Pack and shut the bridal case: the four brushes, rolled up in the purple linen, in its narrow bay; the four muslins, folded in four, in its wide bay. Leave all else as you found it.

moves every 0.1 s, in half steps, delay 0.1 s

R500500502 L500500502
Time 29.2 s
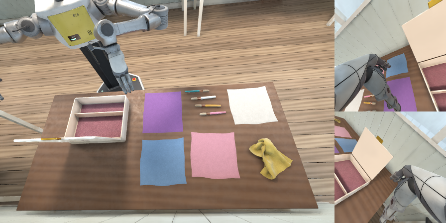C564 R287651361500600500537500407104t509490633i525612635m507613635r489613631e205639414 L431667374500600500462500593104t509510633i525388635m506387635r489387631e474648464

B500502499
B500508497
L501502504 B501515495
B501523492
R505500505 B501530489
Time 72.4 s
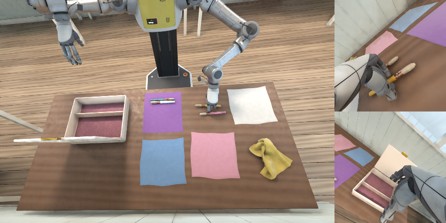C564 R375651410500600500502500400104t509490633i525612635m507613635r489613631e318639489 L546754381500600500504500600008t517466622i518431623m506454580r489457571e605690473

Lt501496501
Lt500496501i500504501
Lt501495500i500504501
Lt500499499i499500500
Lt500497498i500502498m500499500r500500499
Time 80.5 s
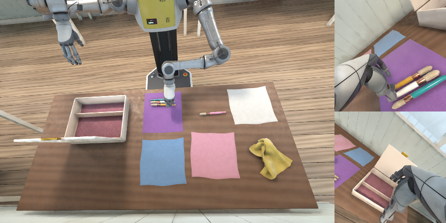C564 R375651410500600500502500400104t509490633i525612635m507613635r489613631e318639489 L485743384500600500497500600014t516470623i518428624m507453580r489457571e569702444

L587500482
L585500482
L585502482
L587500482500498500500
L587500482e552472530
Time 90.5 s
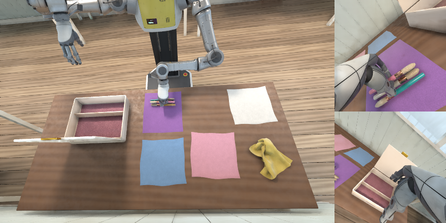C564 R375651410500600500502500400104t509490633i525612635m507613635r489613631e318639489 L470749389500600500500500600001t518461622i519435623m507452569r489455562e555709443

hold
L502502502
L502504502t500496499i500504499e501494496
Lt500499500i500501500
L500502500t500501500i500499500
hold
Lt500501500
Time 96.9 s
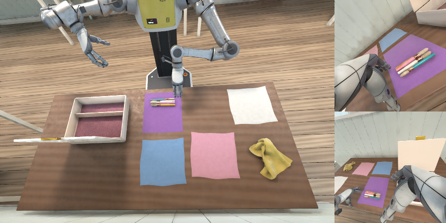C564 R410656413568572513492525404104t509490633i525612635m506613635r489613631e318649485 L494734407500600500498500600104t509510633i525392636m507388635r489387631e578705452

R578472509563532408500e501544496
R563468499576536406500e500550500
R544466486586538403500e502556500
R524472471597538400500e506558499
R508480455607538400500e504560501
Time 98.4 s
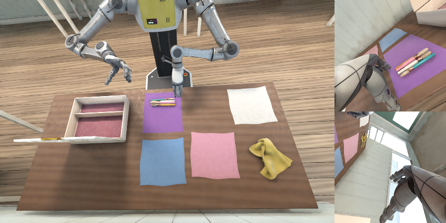C564 R426673373495530405590461483104t509490633i525612635m506613635r489613631e335692466 L494734407500600500498500600104t509510633i525392636m507388635r489387631e577705452

R541628526585540439500e546530460
R543620540578540448500e546526462
R541610550570540459500e545524464
R538598558563542468500e545520464
R532584561556540475500e543516468
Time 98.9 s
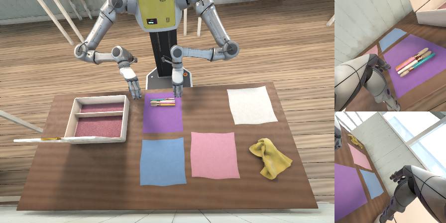C564 R437709383499588452547458422104t509490633i525612635m506613635r489613631e347700457 L494734407500600500498500600104t509510633i525392636m507388635r489387631e578705452

R526572560549536483500e538514473
R520560557542534490500e536510475
R517548553533530496500e534508476
R512538546526526500500e529506480
R509530538522522501500e525504481
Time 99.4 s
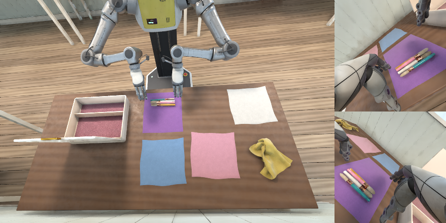C564 R443726400501599489514489402104t509490633i525612635m506613635r489613631e356704451 L494734407500600500498500600104t509510633i525392636m507388635r489387631e578705452

R506522531516516502500e520504487
R503514521510510501500e513502492
R502508512506506501500e507500495
hold
hold
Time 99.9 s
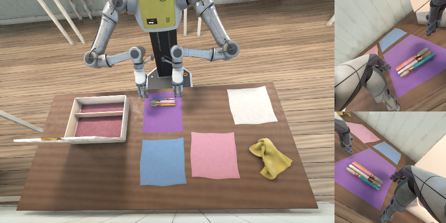C564 R444731406500600500502500400104t509490633i525612635m506613635r489613631e359705450 L494734407500600500498500600104t509510633i525392636m507388635r489387631e578704452

hold
Rm500499500 Lr500501500
R500502502 L500502502
Ri500499500r500498500 L500504502t500498501i500497499r500502500
R499504504t500506501i500497501m500498500 L502504502m500502500r500502500
R499508504t500502500i500499500m500499500r500499500 L502504502t501495501i500499500m500503500r500503500
R500508502t501504500i500496500m500496500r500497500 L502506502i500501499m500505500r500503500
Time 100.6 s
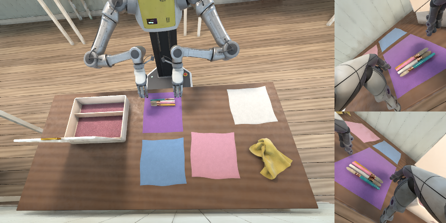C564 R444731407500600500502500400102t509493634i525611635m506611635r489611631e359705450 L494735407500600500498500600102t509508634i524392636m507389635r489389631e578705452

R498508502t500507501i500495501m500498500r500494500 L502508502t501495500m500505500r500505500
R498510502t500501500i500504499m500499500r500499500 L502508502i500502499m500505500
R500510502t500503500i500505498m500497500r500498500 L501508504t501497500i500504500m500505500r500505500
R500510502t500502499i500501498m500495500r500496500 L501508504t501497500i500505500m500505500r500504500
R499510504t501504500i500493499m500492500 L502508502t500496501i500503501m500501500r500506500
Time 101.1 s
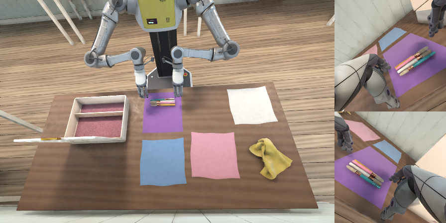C564 R443734406500600500502500400094t510497634i524608636m506607635r489608631e359706451 L494737407500600500498500600090t510502634i524396635m507396635r489396631e578706453

R497510504t501505500i500492499m500495500r500495500 L502508502t500500499i501500500m500501500r500501500
R498510502t501506500i500496500m500495500r500495500 L502508502t500498500i500503500m500503500r500503500
R500508502i500496500m500495500r500495500 L502506502t500498500m500505500r500505500
R500508502t501505500i500494500m500495500r500495500 L502506502t501495500i500505500m500505500r500505500
R500510502t501505500i500495500m500495500r500495500 L502508502i500504500m500505500r500505500
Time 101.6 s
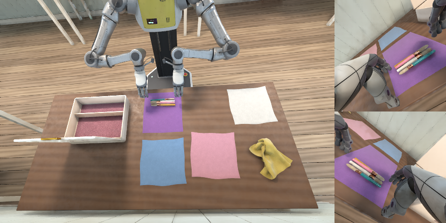C564 R443736407500600500502500400077t511505634i524598635m506598635r489599631e358707452 L495738407500600500498500600082t511498634i524400636m507401635r489402631e579706454

R500510502t501505500i500495500m500495500r500495500 L501508504t501494500i500506500m500505500r500505500e504498501
R499510504t501505500i501495500m500495500r500495500 L501508504m500505500r500505500
R497512504t501505500i501495500m500495500r500495500 L502508502t501493500i500506500m500505500r500505500
R498512502t501505500i500495500m500495500r500495500 L502510502t501496500m500505500r500505500
R500512502t501504500i500495500m500495500r500495500 L502510502t501494500i500506500m500505500r500505500
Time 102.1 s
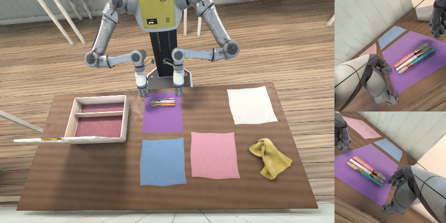C564 R443739407500600500502500400062t512513634i525590635m506591635r489591631e358708454 L495741408500600500498500600065t512490634i524408636m506409635r489410631e579707455

R499512504t501504500i500495500m500495500r500495500 L501510504m500505500r500505500
R499514504t501504500i500495500m500495500r500495500 L501512504t501494500i500505500m500505500r500505500
R500516502i500495500m500495500r500495500 L501514504i500505500m500505500r500505500
R500520502500500502500t500503500i500495500m500495500r500495500 L501518504t501494500i500505500m500505500r500505500
R499526504t501503500i500495500m500495500r500495500 L499520504t501496500i500505500m500505500r500505500
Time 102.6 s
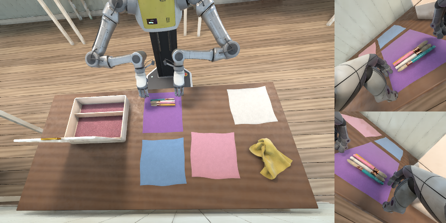C564 R443742407500600500502500400048t513518634i525582635m506583635r489584631e358710455 L496744408500600500498500600051t513483634i524416636m506417635r489417631e580708457

R499528504t500503500i500495500m500495500r500495500 L499522504t501496500i500505500m500505500r500505500
R499528506t501503500i500496500m500495500r500495500e495506509 L499524504t501496500i500505500m500505500r500504500
R499524504t500503500i500497500m500496500r500496500 L499524504i500505500m500505500r500503500
R500518502t500503500 L502516502t501496500m500503500
R500510502t501503501 L502510502t500501500i500501500m500501500
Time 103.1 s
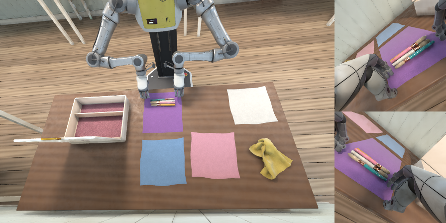C564 R442749408499600500502500400037t514522634i525575635m506575635r489576631e357712457 L496750409500600500498500600037t514477634i524424636m506424635r489424631e580711459

R500504502t501503500 Lt500495499i500503499m500502499
R500502502t500504500i500497500m500498500 Lt500500501i500501500m500501500
Rt500501500i500499500m501500500 Lt500499500
Rt500501500i500501500 Lt500496500i500502500m500501500
Ri500502500m500501500 Lt500499500i501500500m500499500
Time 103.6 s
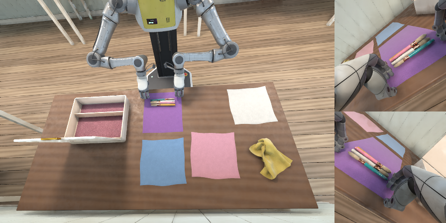C564 R442750408499600500502500400031t515526634i525573635m507574635r489576631e357712458 L496750409500600500498500600033t514475634i524425636m506426635r489424631e580711459

Ri500501500 Li500499500
L498500502t500501500
Li500499500
R499502504
hold
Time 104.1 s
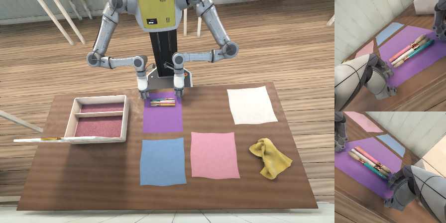C564 R442750408499600500502500400032t515527634i525575635m506575635r489576631e357712458 L495750409500600500498500600032t515473634i525425635m506425635r489424631e580711459

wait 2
R500502500 L500502500
R500504500 L500504502
R502506502 L500504502
L500504502
R500506502 L500504502
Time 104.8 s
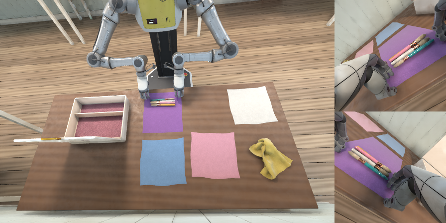C564 R443751408499600500502500400032t515527634i525575635m506575635r489576631e358713458 L495751409500600500498500600032t515473634i525425635m506425635r489424631e579711459

R500506502 L500506502
R500506502
R500508502 L502504502
hold
hold
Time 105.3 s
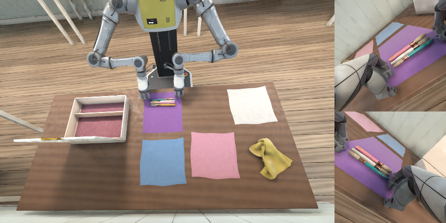C564 R442751408499600500502500400032t515527634i525575635m506575635r489576631e358713458 L495751409500600500498500600032t515473634i525425635m506425635r489424631e580712460

Ri500499500m500499500r500499500 Lt500499500i500501500m500501500r500501500
Rt501504500i500496500m500496500r500495500 Lt501496500i500505500m500505500r500505500
R500506502m500495500
Ri500496500r500495500 Lt501496500i500505500m500505500r500505500
R500504502500500500500t501504500i500495500m500495500r500495500 L500504502t501496500i500505500m500505500r500505500
Rt501504500m500495500r500495500 Li500505500m500505500r500505500
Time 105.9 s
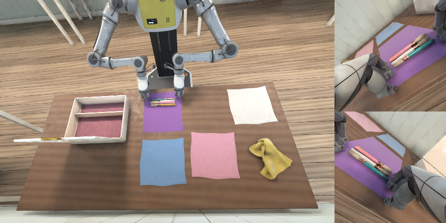C564 R442751408500600500502500400024t515530634i525570635m506569635r489569631e357713458 L495751409500600500498500600022t515468634i525430635m506431635r489431631e580712460

Rt501504500i500495500m500495500r500495500 Lt500497500i500505500m500505500r500505500
Rt501504500i500495500m500495500r500495500 Lt501497500i500505500m500505500r500505500
Rt501504500i500495500m500495500r500495500 Lt501496500i500505500m500505500r500505500
Rt501504500i500495500m500495500r500495500 Li500505500m500505500r500505500
Rt501504500i500495500m500495500r500495500 L500506502t501496500i500505500m500505500r500505500
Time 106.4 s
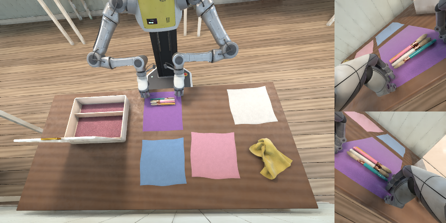C564 R442751408500600500502500400012t516534634i525563635m506562635r489561631e357713458 L495751409500600500498500600009t516463634i525438636m506439635r489439631e580712460

Rt501505500i500495500m500495500r500495500 Lt501496500i500505500m500505500r500505500
Rt501505500i500495500m500495500r500495500 L500504502i500505500m500505500r500505500
R500506502t501505500i500495500m500495500r500495500 Lt501496500i500506500m500505500r500505500
Rt501506500i500495500m500494500r500495500 Lt501496500i500506499m500506499r500505500
R500506502t501507499i500494499 Li499506499m500505500
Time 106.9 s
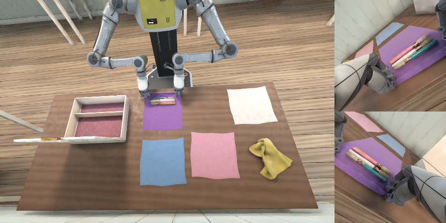C564 R442751408500600500502500400002t516538635i525556636m506556636r489554632e357713458 L495751409500600500498500600000t517460634i526444636m506445636r489446632e579712459

R500504502t501508499m500496499 Lt501495500
Rt501508499 Lt500496499i499503499m500502499
Rt501506498i499496499 Lt502486496i498507498m500504498
Rt502515495i497491497m499495498 Lt503477491i497511495m499507496
Rt503523491i496487494m499493496 L502504502t503475490i496513494m499508496
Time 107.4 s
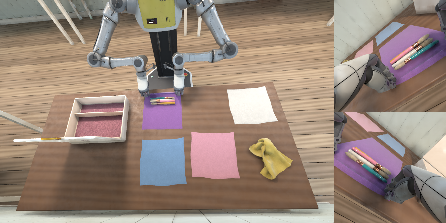C564 R442751408500600500502500400000t517541635i526553635m507552636r489552631e357713458 L495751409500600500498500600000t517459635i525446636m507447636r489448632e579712459

Rt503525490i495486494m499492496 Lt503475490
Rt503525490 Lt503476491
Rt503525490 Lt503477491
Rt503525490 Lt503477491i498515494
Rt503525490i501485494 Lt503477491
